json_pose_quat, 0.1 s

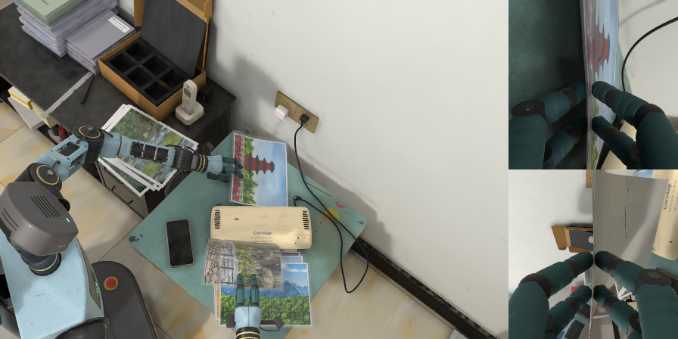R 479 -170 288, 40 90 -14, -6 -13 -99, 0, tips 18 -7 132, 19 9 133, -19 6 133, -19 -9 133. L 668 261 42, 83 -30 -46, 43 -17 89, 0, tips 19 6 132, 19 -10 132, -19 -10 132, -19 5 132. Base. Camera 219 -513 1605, 28 42 -86, 90 -43 8
{"right": {"position": [0.479, -0.170, 0.288], "rotation": [0.640, -0.739, 0.158, -0.135], "gripper": 0.000, "thumb": [0.018, -0.007, 0.132], "index": [0.019, 0.009, 0.133], "middle": [-0.019, 0.006, 0.133], "ring": [-0.019, -0.009, 0.133]}, "left": {"position": [0.668, 0.261, 0.042], "rotation": [0.424, 0.703, 0.486, 0.300], "gripper": 0.000, "thumb": [0.019, 0.006, 0.132], "index": [0.019, -0.010, 0.132], "middle": [-0.019, -0.010, 0.132], "ring": [-0.019, 0.005, 0.132]}, "base": [0.000, 0.000, 0.000]}

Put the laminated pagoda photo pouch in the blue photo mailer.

{"right": {"rotation": [0.641, -0.739, 0.158, -0.135], "thumb": [0.018, 0.021, 0.115], "index": [0.019, -0.031, 0.103], "middle": [-0.019, -0.035, 0.102], "ring": [-0.019, 0.031, 0.103]}, "left": {"position": [0.665, 0.286, 0.058], "rotation": [0.443, 0.698, 0.447, 0.341], "thumb": [0.019, -0.022, 0.114], "index": [0.019, 0.029, 0.105], "middle": [-0.019, 0.029, 0.105], "ring": [-0.019, -0.030, 0.104]}}
